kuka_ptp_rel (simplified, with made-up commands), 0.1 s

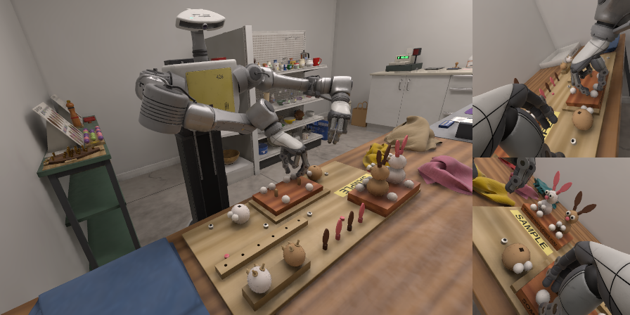R joints 83 32 -96 123 34 -76 102, 533 72 72, 2 -1 -100, 94 35 2, 23, tips 15 30 134, 26 68 135, 7 70 135, -11 46 60. L joints 19 75 -19 130 84 -50 7, 531 276 138, 1 -26 -97, -71 67 -19, 44, tips 14 -21 134, 26 -81 135, 7 -81 135, -11 -43 72. Torso joints 677. Base. Camera 1024 -452 441, -79 47 -39, 55 83 -9

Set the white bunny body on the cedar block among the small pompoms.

R: PTP_REL {A1 1.24, A2 2.20, A3 -0.16, A4 1.07, A5 1.66, A6 1.92, A7 -1.63}
R: GRIP(42.3)
R: SET_thumb({thumb_x -0.7, thumb_y -3.7, thumb_z 0.0})
R: SET_index({index_x 0.0, index_y 3.7, index_z 0.0})
R: SET_middle({middle_x 0.0, middle_y 3.6, middle_z 0.0})
R: SET_ring({ring_x 0.0, ring_y -0.2, ring_z 1.5})
L: PTP_REL {A1 0.08, A2 0.00, A3 -0.01, A4 0.03, A5 -0.02, A6 -0.05, A7 0.09}
L: GRIP(44.5)
